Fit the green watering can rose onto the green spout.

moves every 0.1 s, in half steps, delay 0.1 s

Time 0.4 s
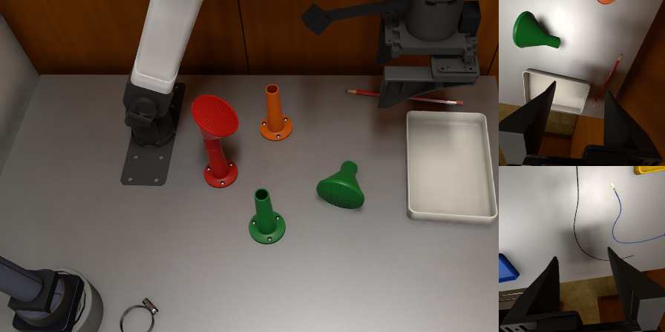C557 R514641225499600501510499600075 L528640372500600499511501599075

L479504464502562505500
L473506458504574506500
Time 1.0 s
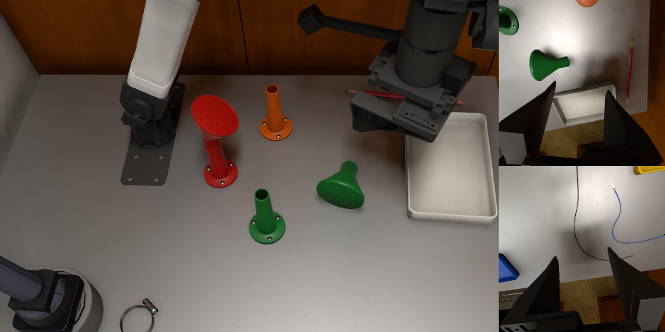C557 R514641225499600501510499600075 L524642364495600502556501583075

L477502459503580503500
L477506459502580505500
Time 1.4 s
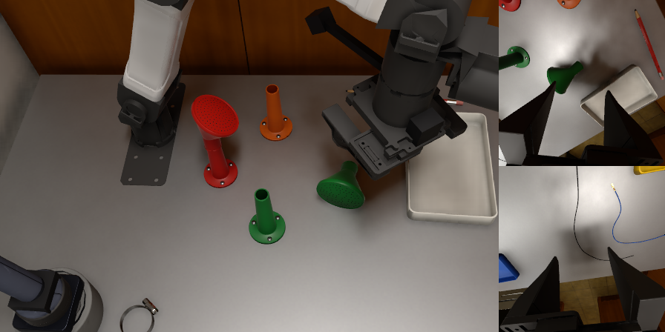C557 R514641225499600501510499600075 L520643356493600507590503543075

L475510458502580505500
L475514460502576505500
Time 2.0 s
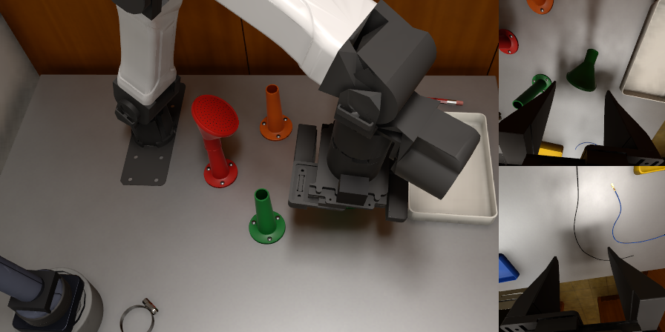C557 R514641225499600501510499600075 L513648346492599513597510479075

hold
hold
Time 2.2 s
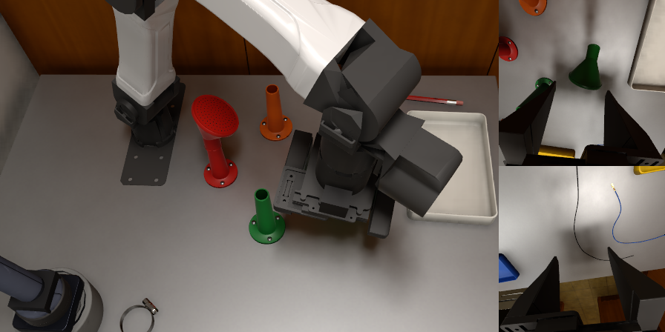C557 R514641225499600501510499600075 L512651344493599514595511469075

hold
L502500501501504498500
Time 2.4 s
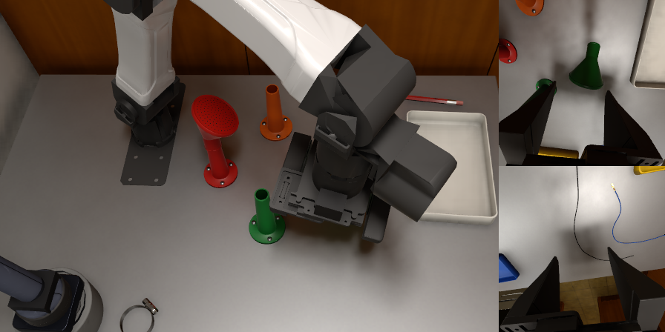C557 R514641225499600501510499600075 L512651344493599514594511467075

L510518508502508501500
L517540517504510506500
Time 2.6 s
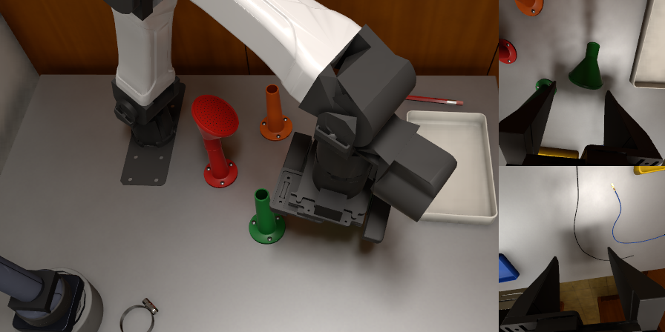C557 R514641225499600501510499600075 L512651344493599514594511467075

L516558521504510506500
L512570524506508507500
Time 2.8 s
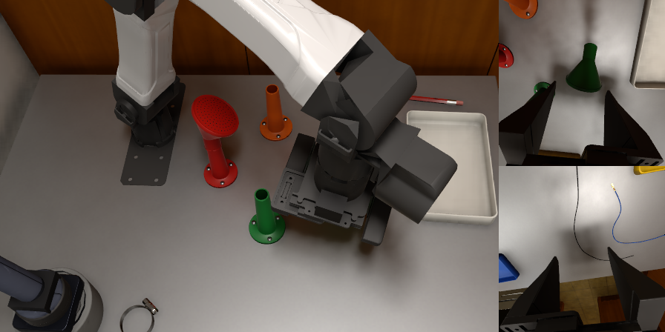C557 R514641225499600501510499600075 L513654345492599515592512464075

L505570521
L500564517503504503500
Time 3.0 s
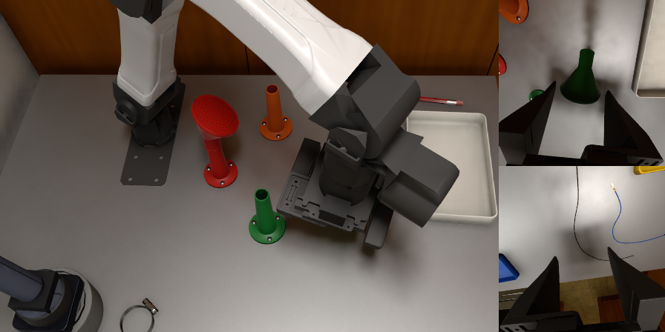C557 R514641225499600501510499600075 L514660347491598516591514462075

L495552513
L494538510
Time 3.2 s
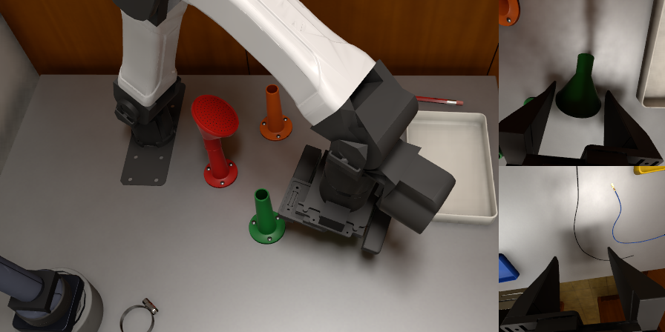C557 R514641225499600501510499600075 L514665347491598516591514461075

L497526507
hold
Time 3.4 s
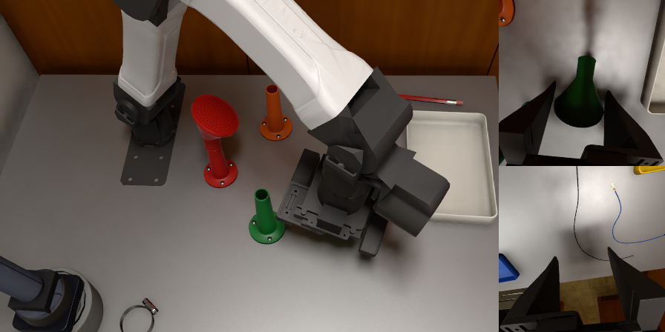C557 R514641225499600501510499600075 L514667348491598516591514461075

hold
L497510507
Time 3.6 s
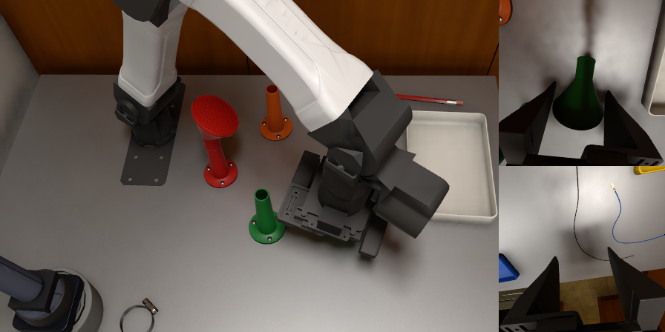C557 R514641225499600501510499600075 L514667348492598516591514461075

L497510507503500503460
L498508506503500503460
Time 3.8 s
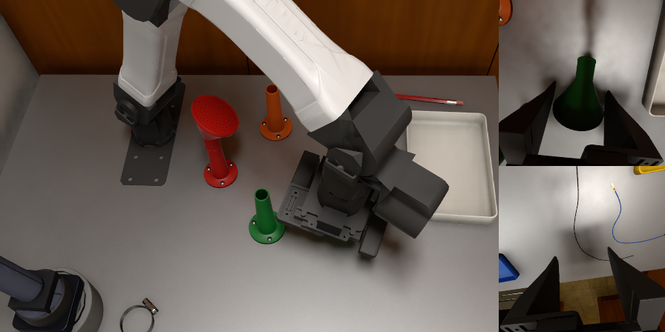C557 R514641225499600501510499600075 L514668348491598516591514461073

L500508504502500501460
L500506504502500501490
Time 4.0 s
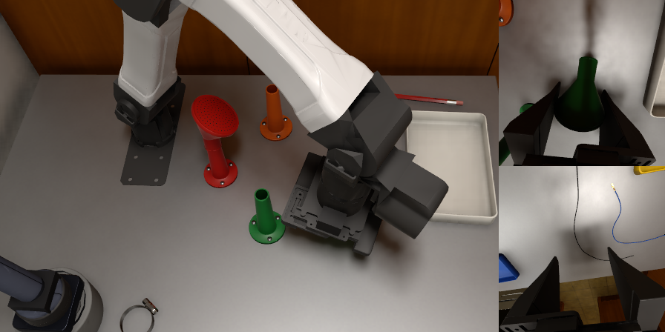C557 R514641225499600501510499600075 L514668348491598516591515461062

L500506504502500501490
L500508504502500501490
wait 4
L501486503
L502462501499500502500
L497426497494500504500
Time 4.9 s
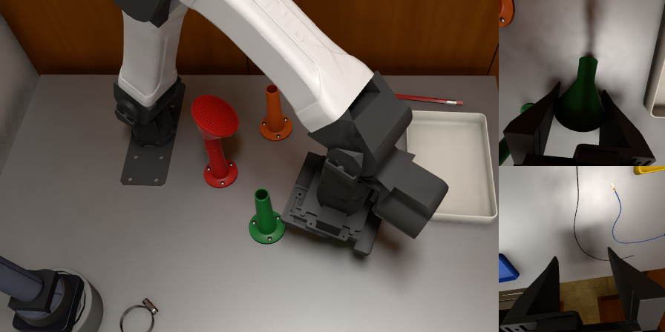C557 R514641225499600501510499600075 L513667348490598517591516461062

L489394489483498506500
L466384478464498510500
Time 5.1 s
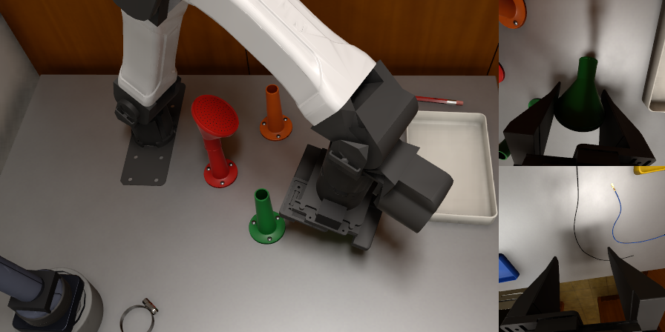C557 R514641225499600501510499600075 L512662348487598516591518461062

L441390469449496517500
L421406459436496522500
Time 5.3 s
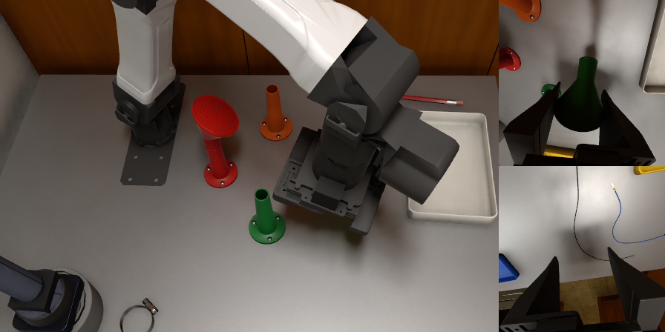C557 R514641225499600501510499600075 L510652346484599505590516461062

L416418451430498525500
L420426446427498521500
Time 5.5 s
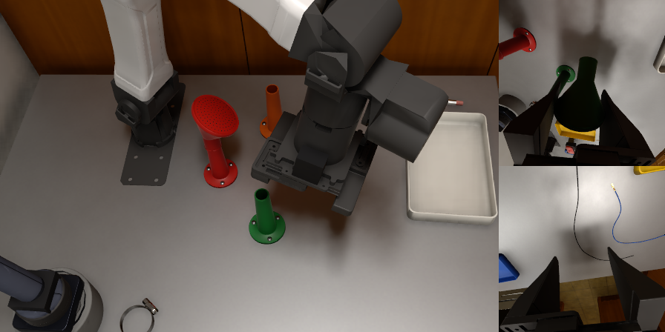C557 R514641225499600501510499600075 L503645342477596486590516459062

L419432448427500521500
L425438456431500518500
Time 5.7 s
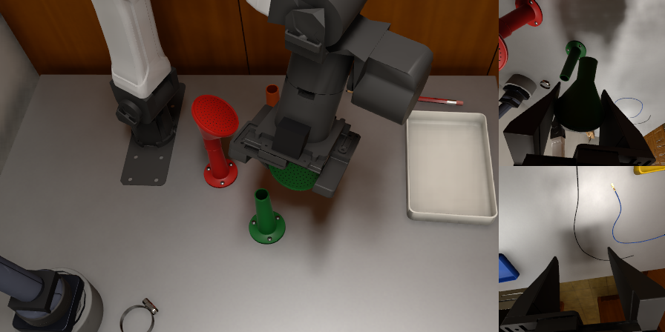C557 R514641225499600501510499600075 L496639337471589465589512456062

L435446462439500515500
L447462471451500511500
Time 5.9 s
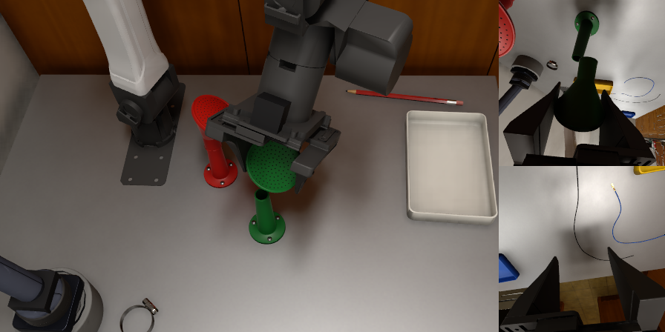C557 R514641225499600501510499600075 L490634333467579448589507454062

L459480480463500507500
L475492488475500503500
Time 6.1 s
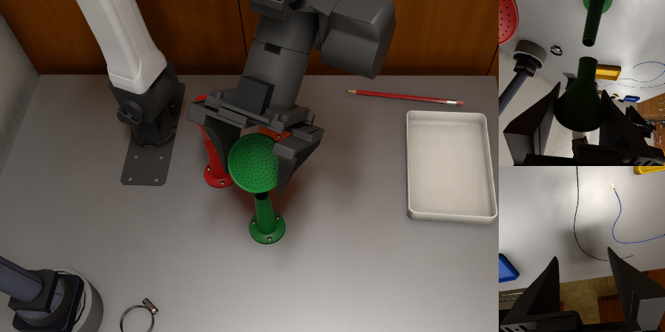C557 R514641225499600501510499600075 L486631331465570438589504454062

hold
hold
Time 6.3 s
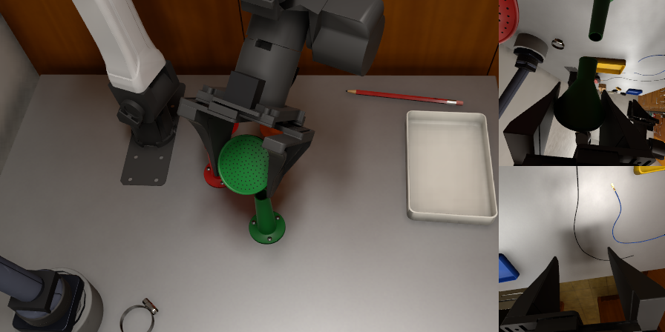C557 R514641225499600501510499600075 L484630330464566434589502454062

hold
L502512505495500492500
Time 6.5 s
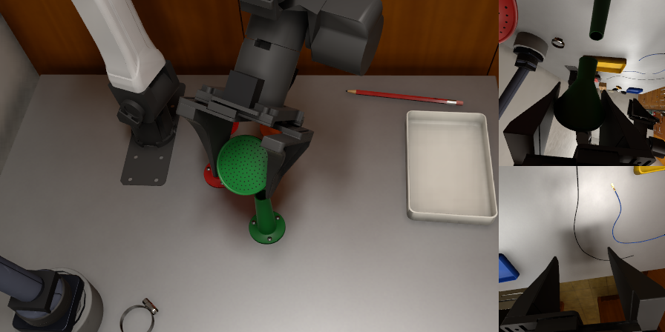C557 R514641225499600501510499600075 L484630330464565434589502454062

L505528508493500484500
L506534511493500484500
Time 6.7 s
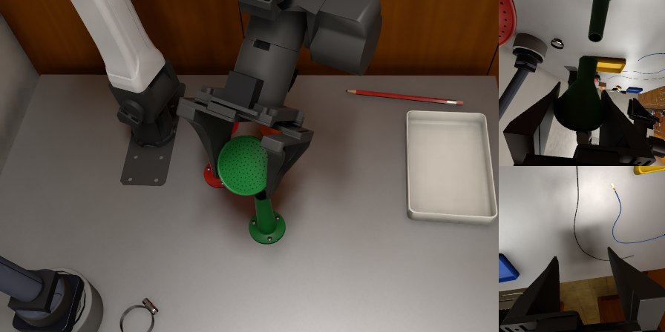C557 R514641225499600501510499600075 L484632330465565433589500454062

L505528508494500487500
L504518506
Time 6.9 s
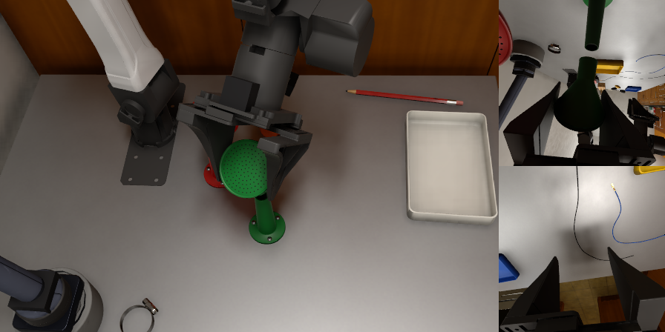C557 R514641225499600501510499600075 L485635331468566432589495454062

hold
hold
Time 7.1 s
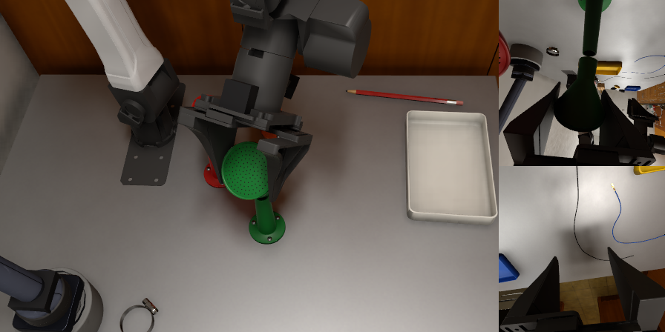C557 R514641225499600501510499600075 L485636331469565431588494454062

hold
L503508503502500501500
L504516506504500501500
L504522506505500504500
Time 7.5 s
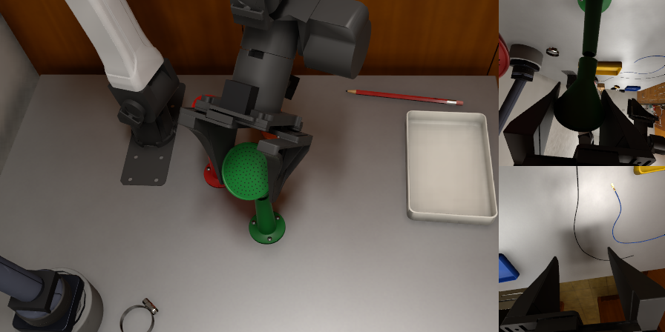C557 R514641225499600501510499600075 L485636331469566431588494454062

L502524505506500507500
L503522503505500508500
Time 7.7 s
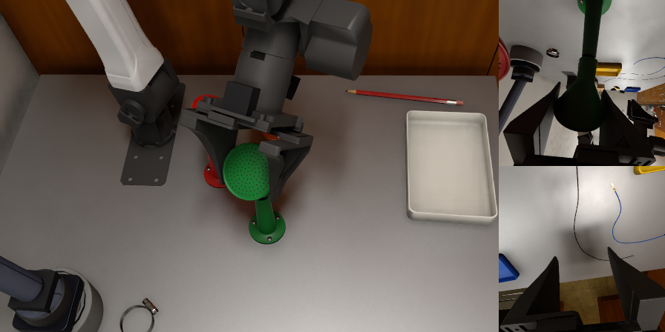C557 R514641225499600501510499600075 L485637332468566432589495454062

L502522505506500507500
L504528512511500504500
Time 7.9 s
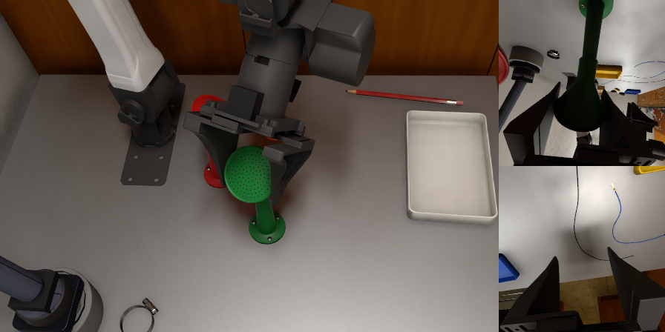C557 R514641225499600501510499600075 L485639332467566432589497454062

L505538519516500504500
L505540521518500505500
hold
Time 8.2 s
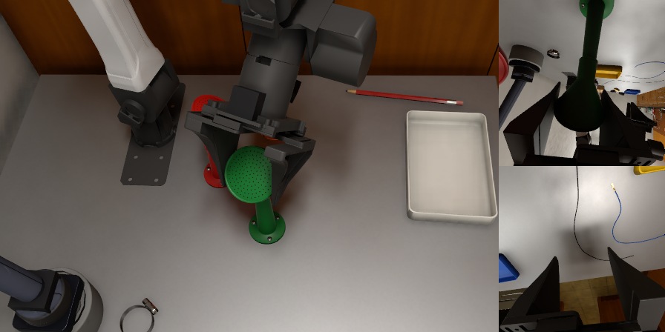C557 R514641225499600501510499600075 L485639332467566432589498454062

hold
L503512510509500499500
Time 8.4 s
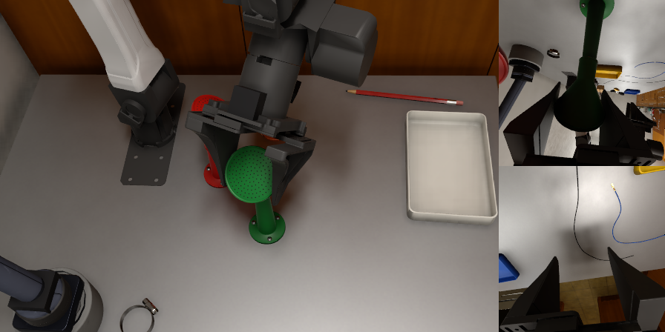C557 R514641225499600501510499600075 L485639332467566433589498454062

L502490501501500498500
L503484497498500499500
L504482491497500503500
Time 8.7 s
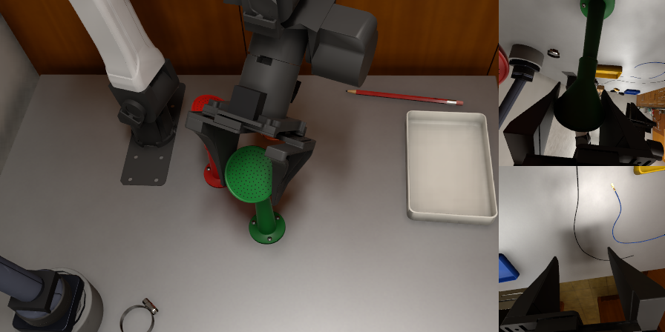C557 R514641225499600501510499600075 L485638332466565432589499454062

hold
hold
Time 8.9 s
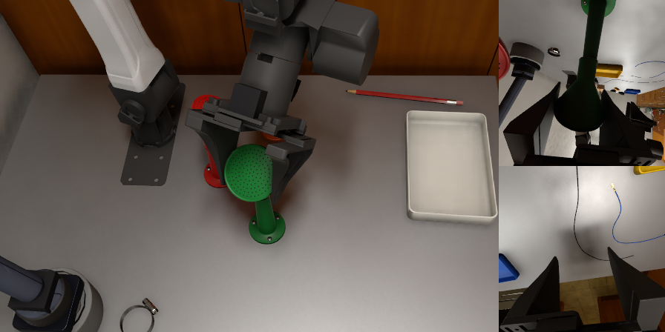C557 R514641225499600501510499600075 L485637331465565432589499454062

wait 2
L501496496499498504500
L501500496500498504500
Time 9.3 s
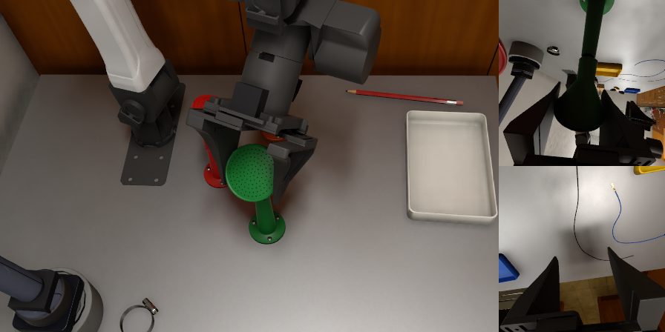C557 R514641225499600501510499600075 L485637331466565432589499454062

L500504496502498507500
L501506496502498507500
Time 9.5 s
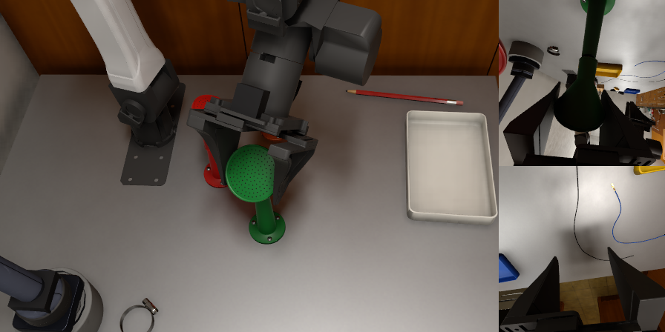C557 R514641225499600501510499600075 L485637331465564432589500454062

L501508496502500507500
L501510498502500507500
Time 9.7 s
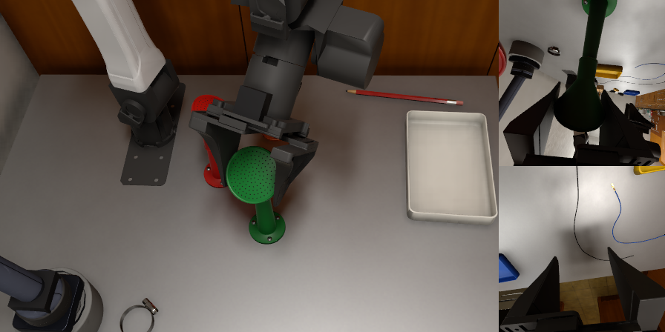C557 R514641225499600501510499600075 L485638331464564432589502455062

L502516505507500505500
L503524514513500505500
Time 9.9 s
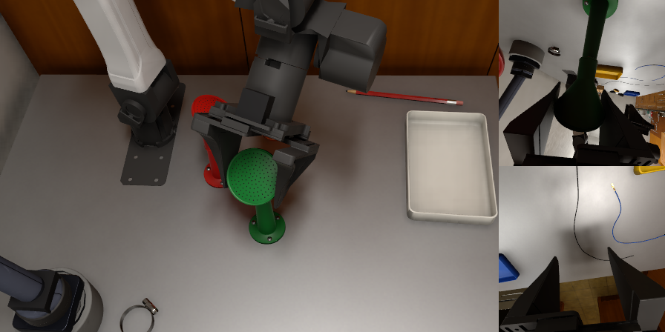C557 R514641225499600501510499600075 L485639331463564433589503455062

L502524516
L502520516513500501500
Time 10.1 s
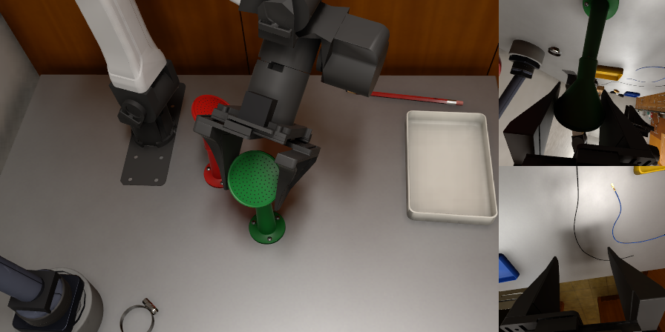C557 R514641225499600501510499600075 L485640331462564433589505455062

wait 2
L499538530520498497500
L498560544529494496500
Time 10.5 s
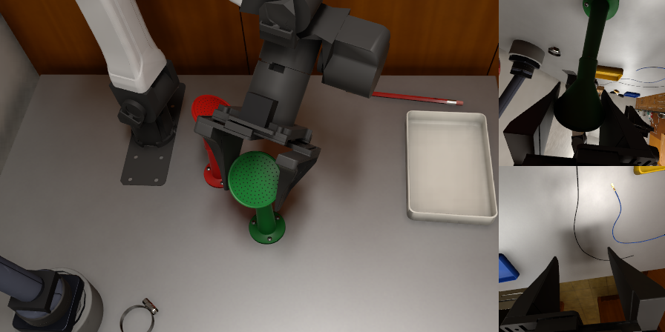C557 R514641225499600501510499600075 L485640331462564433589505455062

L499578559537492493500
L495592573545490494500
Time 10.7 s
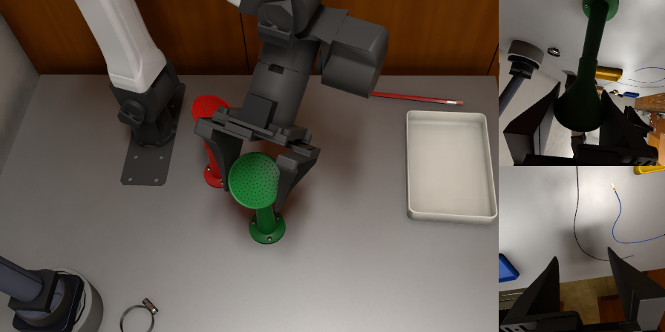C557 R514641225499600501510499600075 L486641331464564433590504456062

L496596584553488495500
L493606596563484503500
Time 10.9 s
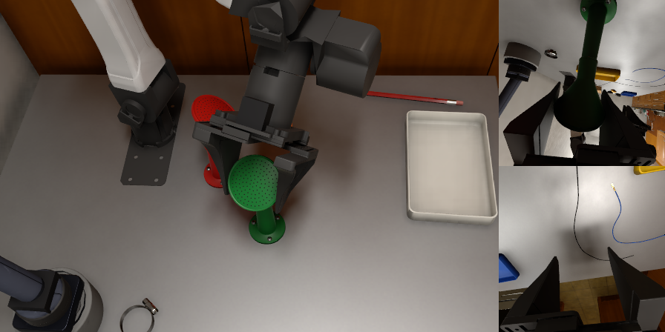C557 R514641225499600501510499600075 L486642331467565431591502458062

L491614606571482506500
L487622617578478509500
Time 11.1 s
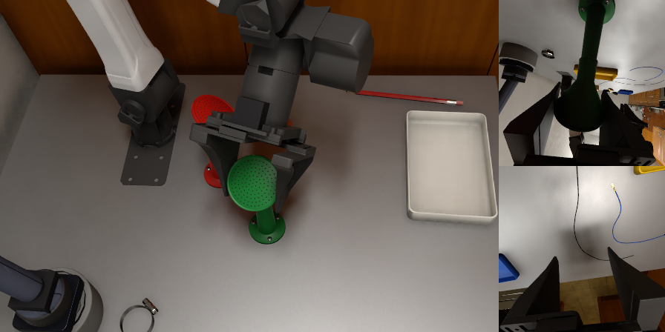C557 R514641225499600501510499600075 L486643331471565430592500461062

L484618620580472509500
L480620619579464511500
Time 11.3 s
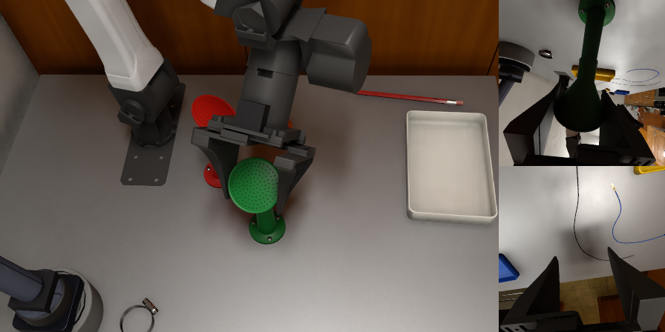C557 R514641225499600501510499600075 L486644331473565429594501465062

L477620620579458513500
L473622620580454516500
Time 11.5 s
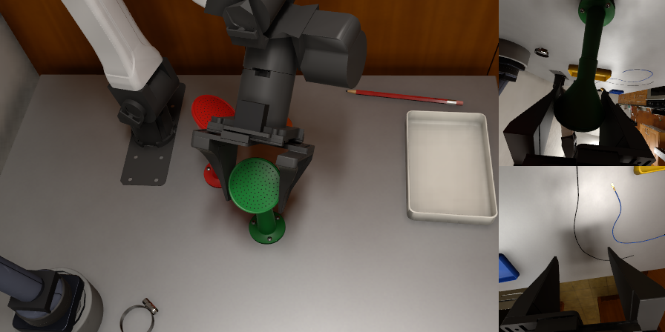C557 R514641225499600501510499600075 L486644331477565428596502471062

L467624618578452519500
L464622615575454522500
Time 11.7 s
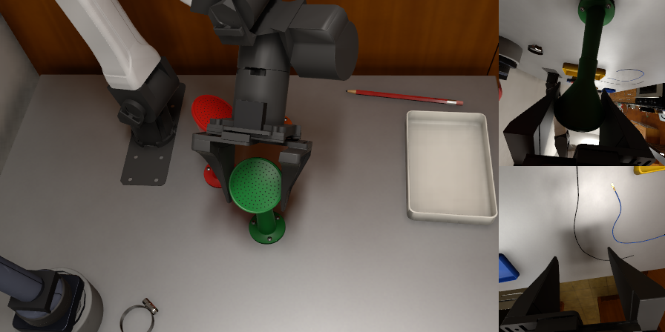C557 R514641225499600501510499600075 L486645331483565426598502480062

L468610599565464521500
L474592580553478518500
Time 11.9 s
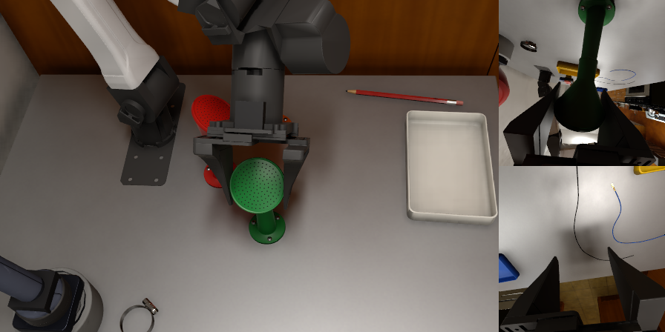C557 R514641225499600501510499600075 L487645331490565425599502489062

L478572562542488514500
L479554548532494512500
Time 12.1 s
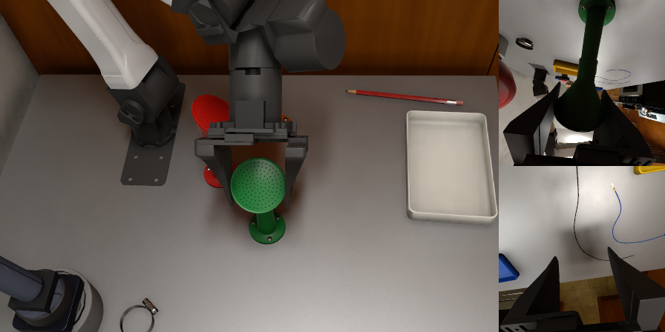C557 R514641225499600501510499600075 L488644331493565424600501492062

L486534531522498509500
L489516513511502504500
L494490498500506500500
L499470487491510495500
L499466485491510495500
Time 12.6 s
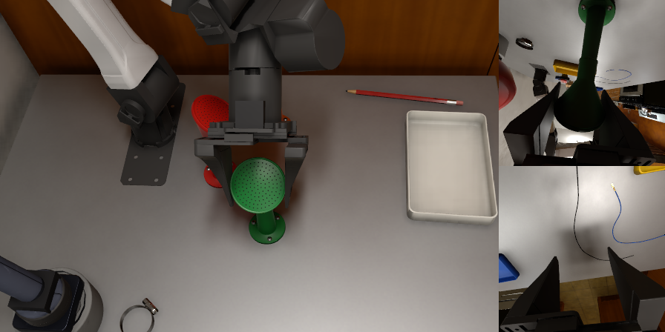C557 R514641225499600501510499600075 L487643330493563423600499490062

L499466485491508496500
hold
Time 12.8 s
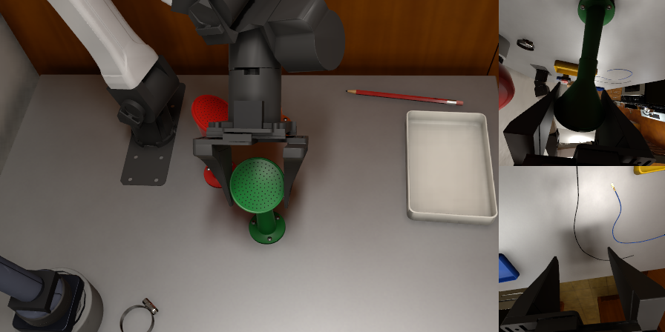C557 R514641225499600501510499600075 L487643330492563423599499489062

hold
L498482493494504498500
L498496499498500499513
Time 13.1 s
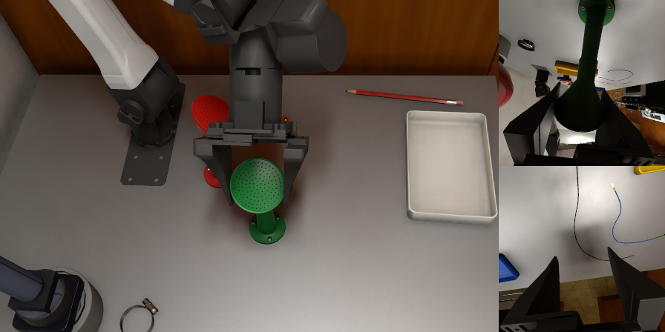C557 R514641225499600501510499600075 L487643330492563423599499488062

L497498501500500500500
hold
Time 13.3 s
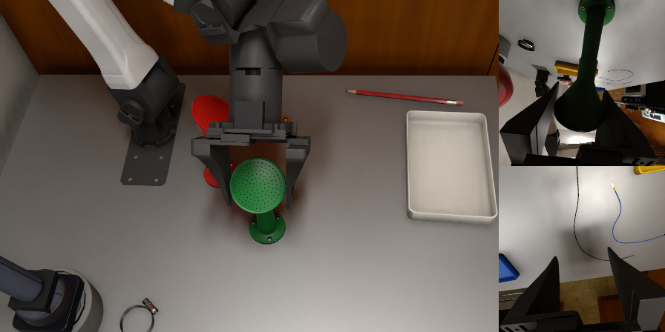C557 R514641225499600501510499600075 L487643330492563423599499489075

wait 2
L498490510
L500478523
